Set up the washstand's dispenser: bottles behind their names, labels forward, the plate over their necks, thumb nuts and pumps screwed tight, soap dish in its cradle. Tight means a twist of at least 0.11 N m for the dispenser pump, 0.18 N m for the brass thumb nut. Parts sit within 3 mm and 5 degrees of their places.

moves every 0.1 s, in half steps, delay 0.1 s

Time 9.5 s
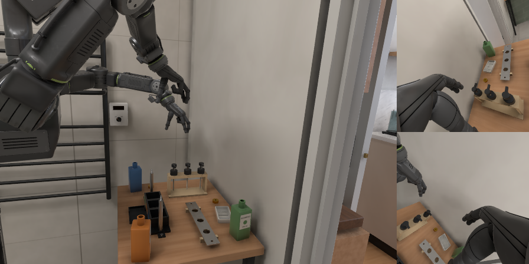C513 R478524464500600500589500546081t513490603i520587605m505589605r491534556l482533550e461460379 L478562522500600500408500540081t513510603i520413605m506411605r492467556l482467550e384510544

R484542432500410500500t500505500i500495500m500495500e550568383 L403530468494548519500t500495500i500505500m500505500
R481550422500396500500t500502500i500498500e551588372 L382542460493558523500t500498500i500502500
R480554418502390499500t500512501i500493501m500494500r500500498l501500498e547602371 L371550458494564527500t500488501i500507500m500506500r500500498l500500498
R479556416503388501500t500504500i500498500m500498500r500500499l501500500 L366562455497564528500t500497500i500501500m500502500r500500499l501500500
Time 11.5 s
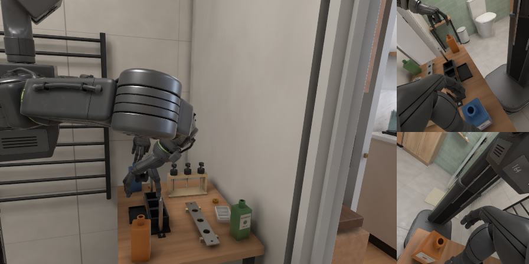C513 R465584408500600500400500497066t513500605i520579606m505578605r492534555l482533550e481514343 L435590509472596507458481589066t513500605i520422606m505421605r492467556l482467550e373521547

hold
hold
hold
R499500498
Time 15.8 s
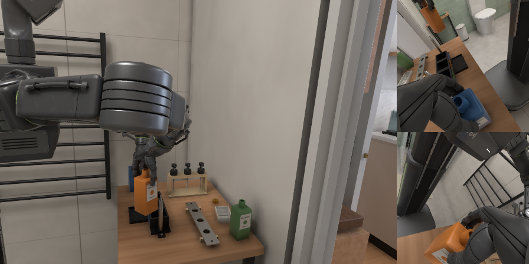C513 R464575420501600499423501564044t513509605i520566605m505566605r492535548l482534543e477511338 L435607509472596507458481589045t513491605i520434605m506433605r492465548l482465543e377527546

R498464572503606501500e501456516
R498470572504606501500e507462529 Lr499499499l500499500
R496478573504606499500e517470547
R496484571504606499500
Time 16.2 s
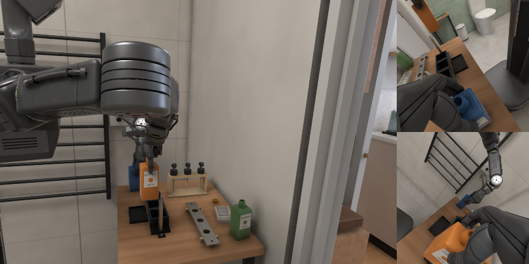C513 R465570431500600498469502595044t513509605i520566605m505566605r492535547l482535543e477505339 L435607509472596507458481589045t513491605i520434605m506433605r492464547l482465543e377527546

R496490573504606499500
R497496575506608498500
R500502578508608498500
R500510578508610498500e538510650
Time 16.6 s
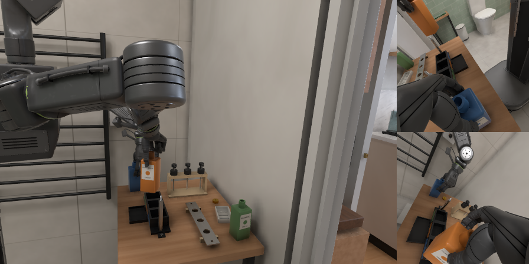C513 R464570442500600497525503597044t513509605i520566605m505566605r492535547l482535543e482503350 L435607509472596508458481589045t513491605i520434605m506433605r491464547l482464543e377527546

R500520578506608498500e525494673
R497536577505608496500e504472701
R496556573503604497500e484464709
R498582564503594495500e464474707
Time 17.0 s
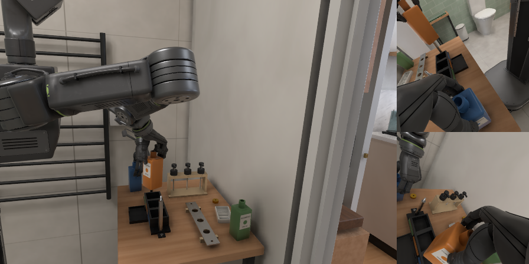C513 R465574454498600499574502568044t513509605i520566605m505566605r492535547l482535543e486503374 L435607509472596508458481589045t513491605i520434605m506433605r491464547l482464543e377527546

R500602552501580496500e458504682
R500600534501554496500e470532628
R499584517e483546577
R499556504501514497500e492538540
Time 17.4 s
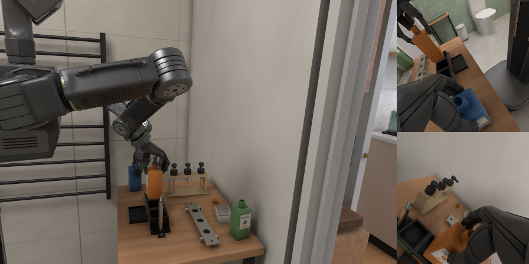C513 R465588462499600499594501533044t513509605i520566605m505566605r492535547l482535543e481501402 L435607510472596507458481589045t513491605i520434605m506433605r491464547l482464543e377527546

Lt503478497
hold
hold
hold
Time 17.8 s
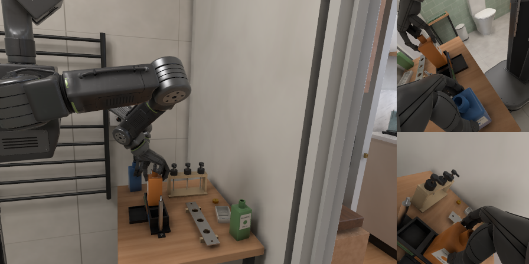C513 R465594462500600500596500529044t513509605i520566605m505566605r492535547l482535543e480506407 L435607509472596507458481589045t514491605i520434605m506433605r491464547l482464543e377527546

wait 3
L501498496
R501498496 L501496496
hold
Lt500478496
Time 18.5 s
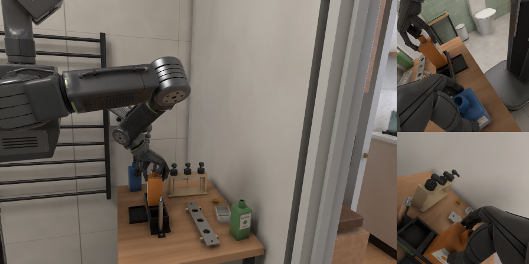C513 R465594462500600500596500530044t513509605i520566605m505566605r492535547l482535543e480506407 L435607509472596507458481589045t514491605i520434605m506433605r491464547l482464543e377527546

hold
hold
R501498502499498498500
R502500506497496499500
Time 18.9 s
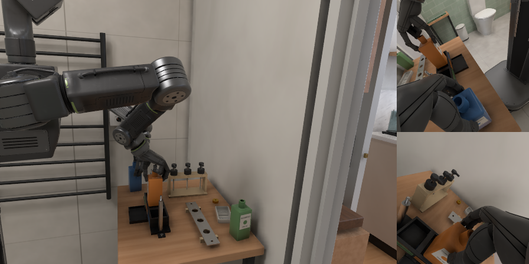C513 R465594462500600500596500530044t513509605i520566605m505566605r492535547l482535543e481506407 L435607509472596507458481589045t513491605i520434605m506433605r491464547l482464543e377527546

R504514505
R503530503
R502546499499500498500
R499552498t500517498i499491499m500492498r500501500
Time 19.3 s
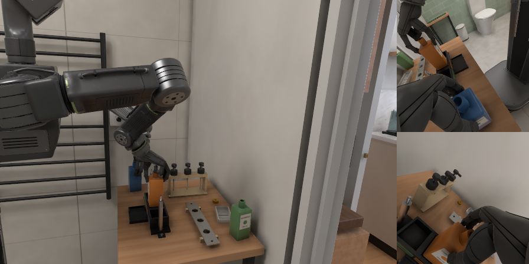C513 R465596463501600499595500531044t513509605i520566605m505566605r492535547l482535543e480507408 L435607509472596507458481589045t513491604i520434605m506433605r491464547l482464543e377527546

R499542496t500506500i500497500m500497500r500501500e495530516
Rt500499500i500501500m500501500r500499500e497516509
Rt500499500i500501500m500501500r500499500
Rt500499500i500502500m500502500
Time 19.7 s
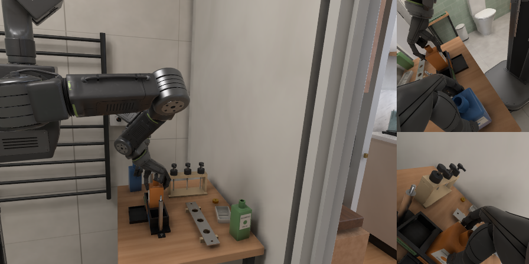C513 R466603463501600499595499531046t513508605i520567606m505567606r492536547l482535543e480513410 L436607509472596507458481589045t513491604i520434605m506433605r491464547l482464543e377527546

R499500496t500498500i500502500m500502500
Rt500495500i500506500m500506500r500500501l500500501
Ri500507500m500507500r500498502l501498502
Rt500498500r500499505l500499503
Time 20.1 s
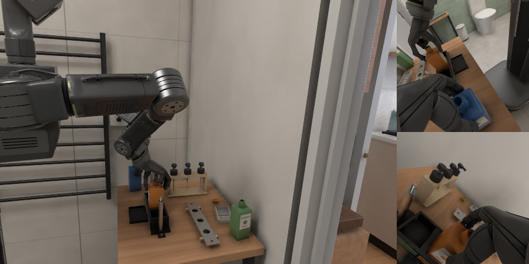C513 R466603463501600499595499531056t513504605i520572606m505572606r492535548l481535543e480513411 L435607509472596507458481589045t513491604i520434605m506433605r491464547l482464543e377527546

R497496499l500498505
R497478499r500500503l500499504 L499494498
R499456498t500497500i500503500m500503500l500500503 L499488496
R501440496500498500500r500500502l501500501 L499470496
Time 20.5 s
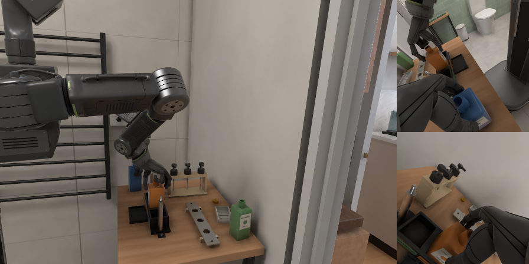C513 R465602463501600499595499531060t513503605i520576606m505576606r492534553l482533548e480512410 L435607509472596507458481589045t513491604i520434605m506433605r491464547l482464543e377527546

R506434494500494500500l501500501e503448476 L502446493500498500500
R529438484496480501500 L508412485500492500500
R557448475494460502500r500500502l500500501 L514382472500484500500
R595458461489436504500e530454371 L523366455500470500500
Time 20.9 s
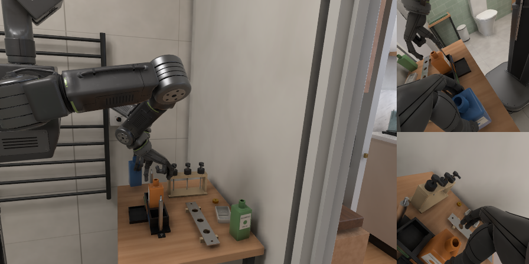C513 R468592463501600498593500536066t513500605i520578606m505578606r492534554l482533549e481505407 L436598508472596507456481588045t513491604i520434605m506433605r491464547l482464543e376524546

R626466447486416502500e535486329 L535362434500458500500
R648472437484400501500e529514312 L546372416500444500500
R655478433483394499500e517530326 L554384401500436500500
R649486435484396497500e504522370 L555406396498432501500
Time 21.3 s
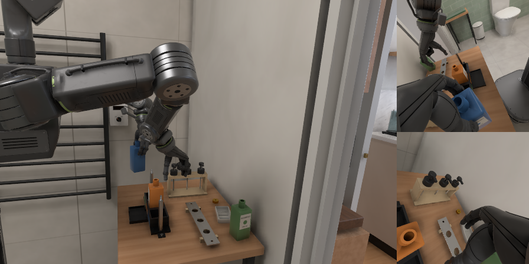C513 R486588455501599490569507572066t513500605i520578606m505578606r492534556l482533550e485501384 L442578499471596501438481576045t513491604i520434605m506433605r491464547l482464543e375517547

R640490440487402494500e498512415 L555424396498430501500
R634490446491408490500e498522442 L553440397497430499500
R631492451492410488500e503558451 L555454396497428499500t503479496m499510497e583442465
R631496449494410487500e507594462 L557464391497426499500
